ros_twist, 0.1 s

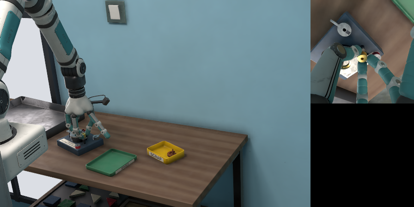R 541 21 70, 0 0 -100, -86 51 0, 15, tips 0 -15 147, 113 -37 129, 9 12 147, -9 13 147, -111 -36 131. Camera -876 -909 852, 84 38 -38, 38 -92 -8

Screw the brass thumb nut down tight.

twist: {linear: {x: 0.007, y: -0.002, z: -0.002}, angular: {x: -0.01, y: 0.00, z: -1.00}}
gripper: {position: 0.000}
thumb: {thumb_x: 0.000, thumb_y: 0.033, thumb_z: -0.016}
index: {index_x: -0.026, index_y: 0.013, index_z: 0.026}
middle: {middle_x: -0.022, middle_y: -0.023, middle_z: -0.017}
ring: {ring_x: 0.013, ring_y: -0.024, ring_z: -0.017}
little: {little_x: 0.025, little_y: 0.010, little_z: 0.015}
